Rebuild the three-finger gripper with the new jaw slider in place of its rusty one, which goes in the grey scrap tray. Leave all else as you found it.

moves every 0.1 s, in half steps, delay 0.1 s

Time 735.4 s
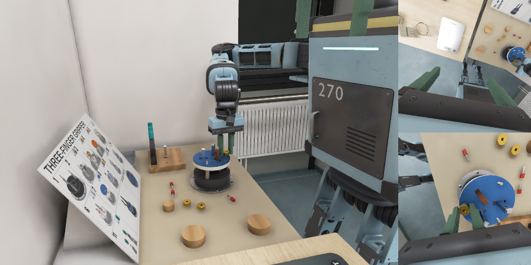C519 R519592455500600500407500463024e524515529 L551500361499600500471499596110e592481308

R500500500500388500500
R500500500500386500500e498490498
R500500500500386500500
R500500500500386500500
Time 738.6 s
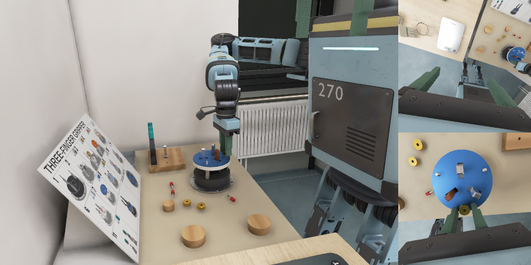C519 R519592455500600500475500597031e523506526 L551499361499600500471499596110e593481308

R500500500500618500500
R500500500500618500500
R500500500500618500500e502504502
R500500500500618500500
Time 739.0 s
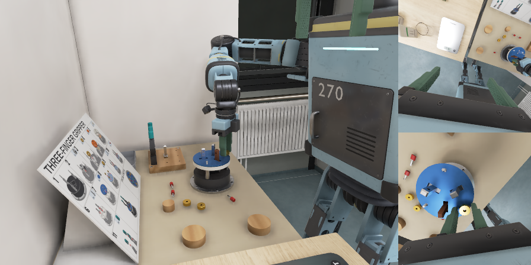C519 R519592455501600501568499573031e523508527 L551500361499600500471499596110e592481308

R500500500500614502500
R500502500500614500500e499506504
R500500500500614500500
R500500500500614500500
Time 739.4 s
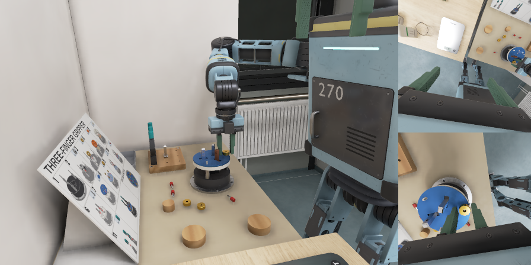C519 R519592455501600500600499507031e523509527 L551500361499600500470499596110e592481308

R500498500500614502500e502504502
R500500500500614500500
R500500500500614500500
R500500500500614500500e502504502
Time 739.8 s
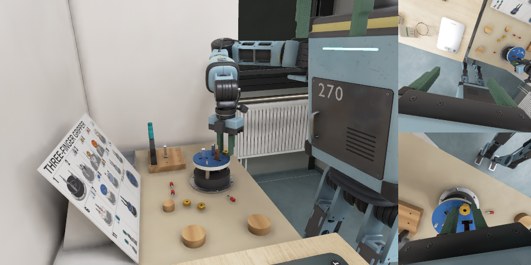C519 R519592455500600500571500430031e523511528 L551500361499600500471499596110e592481308

R500500500500614500500
R500500500500614500500
R502502500500614500500e500506502
R500500500500614500500
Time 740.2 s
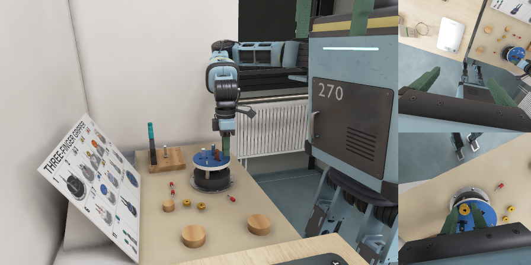C519 R519592455500600500483500402031e523513529 L551500361499600500471499596110e592481308

R500500500500614500500
R498500500500614500500e502504500
R500500500500614500487
R500498500500554500500
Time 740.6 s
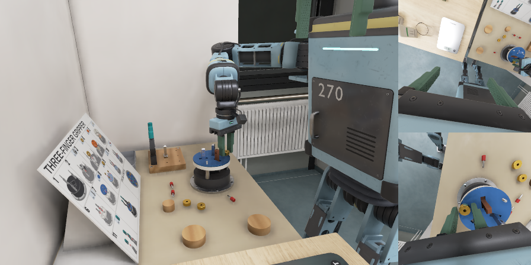C519 R519592455500600500420500440031e524514529 L551500361499600500471499596110e592481308

R502502500500464500500
R500502500500404500500e497492497
R500502500500388500500
R500502500500386500500
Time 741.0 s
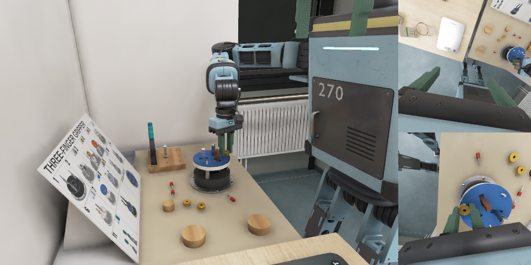C519 R519592455500600500426500433024e524513529 L551500361499600500471499596110e592481308

R500500500500386500500e499490496
R500500500500384500500
R500500500500384500500
R500500500500386500500e499492496
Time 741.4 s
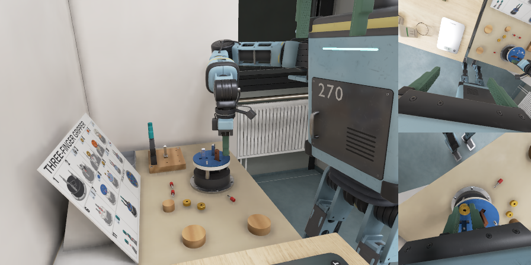C519 R519592455501600500513500401024e523512528 L551500361499600500471499596110e592481308

R500500500500386500500
R500500500500386500500
R500500500500386500500e498492498
R500500500500386500500
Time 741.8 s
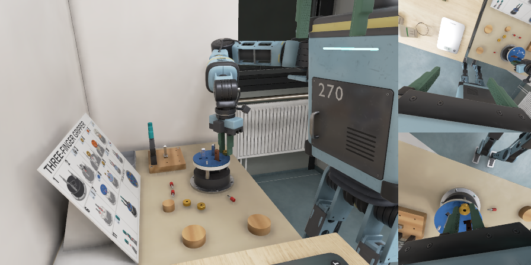C519 R519592455501600500583500444024e523510527 L551500361499600500471499596110e592481308

R500500500500386500500
R500500500500386500500e500492498
R500500500500384500500
R500500500500384500500
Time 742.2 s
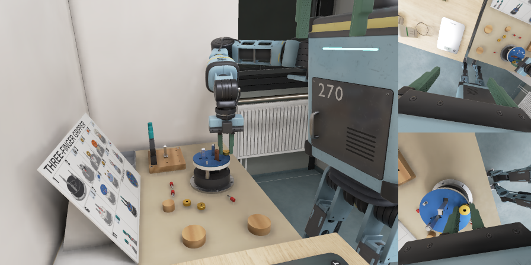C519 R519592455500600500599500515024e523509527 L551500361499600500471499596110e592481308

R500500500500386500500e498492498
R500500500500384500500
R500500500500380500500
R500500500500380500500e499492496
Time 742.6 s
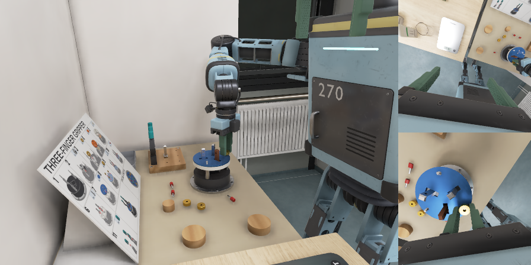C519 R519592455500600500542500591024e523508527 L551500361499600500470499596110e592481308

R500500500500382500500
R500500500500384500500
R500500500500386500500e499492496
R500500500500386500500
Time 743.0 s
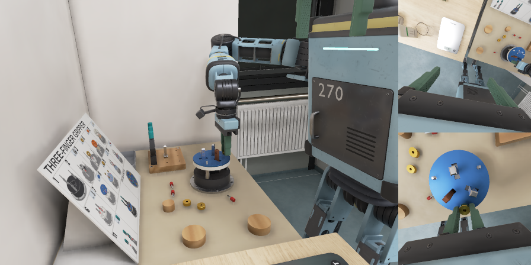C519 R519591455500600500457500591024e523506526 L551500361499600500471499596110e592481308

R500500500500386500500
R500500500500386500500e501492496
R500500500500410500500
R500500500502456500500
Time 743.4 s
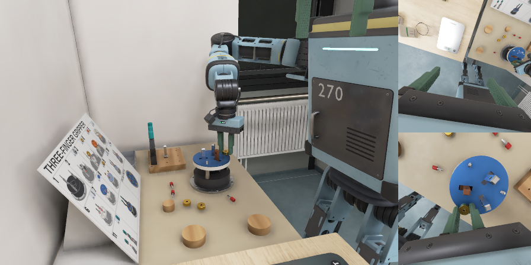C519 R519591455500600500404500529024e523505526 L551499361499600500471499596110e593481308

hold
hold
hold
R500500500498550500514
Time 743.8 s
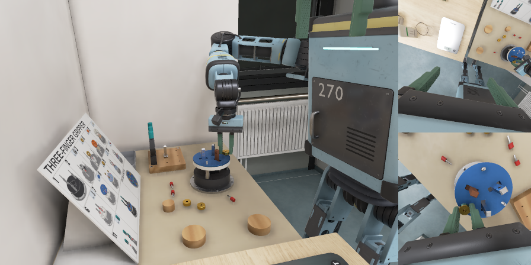C519 R519591455500600501402500519024e522505525 L551500361499600500471499596110e592481308

R500500500498600500507
R500500500500618500500e500504502
R500502500500620500500
R500500498500620500500
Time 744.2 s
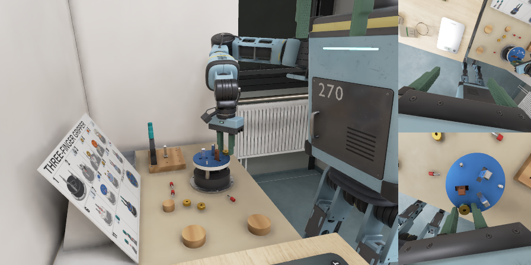C519 R519591455500600500436500577031e523506526 L551500361499600500470499596110e592481308

R500500500500620500500e502504502
R500500500498616500500
R500500500498614500500
R500502500500614498500e500504502
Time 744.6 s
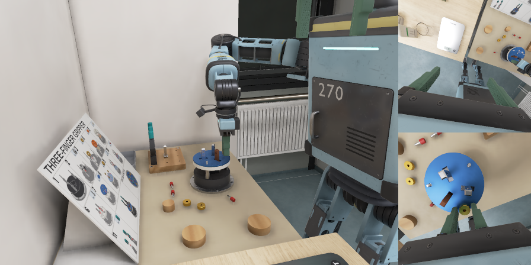C519 R519591455500600500509500600031e523507527 L551499361499600500471499596110e593481308

R498500500500614500500
R500498500500614500500
R502500500498614500500e501504504
R500500500498614500500
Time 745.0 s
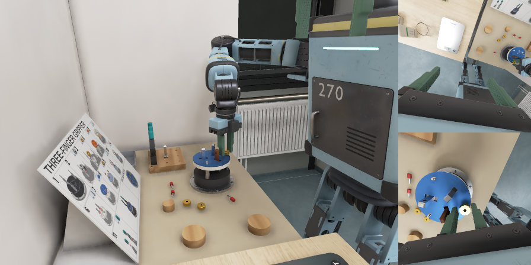C519 R519591455500600500587500549031e523509527 L551500361499600500471499596110e592481308

R500500500500614500500
R500500500500614500500e502506502
R500500500500614500500
R500500500500614500500
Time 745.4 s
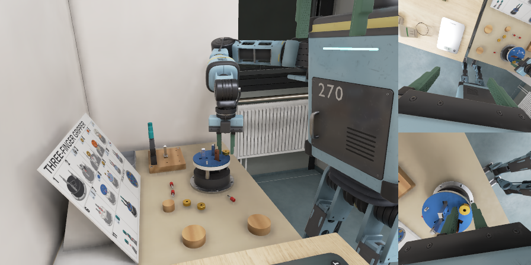C519 R519591455500600499597500477031e523510528 L551500361499600500471499596110e592481308

R500502500500612500500e500504502
R498500500498612500500
R500500500498614500500
R500500500500614500500e500506500
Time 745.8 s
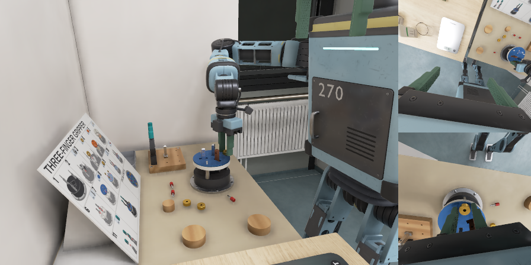C519 R519591455499600499547500412031e523511528 L551500361499600500471499596110e592481308

R500500500500614500500
R500500500500614500500e500504500
R500502502500614498500
R500500500500614500500e498504500
